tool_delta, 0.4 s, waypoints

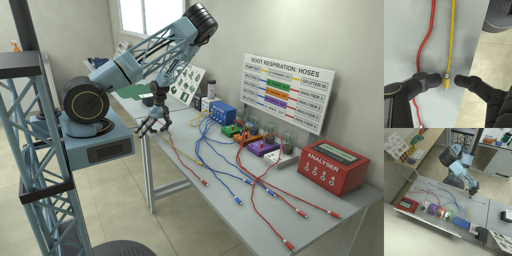R -198 641 1288, -9 100 4, -84 -5 -54, 22, tips 0 -23 158, 30 125 157, 0 22 160, -30 124 157. Base. Camera 659, 0 43 90, 100 0 0

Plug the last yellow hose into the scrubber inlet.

R502499517500500500499t500500500i500500500m500500500
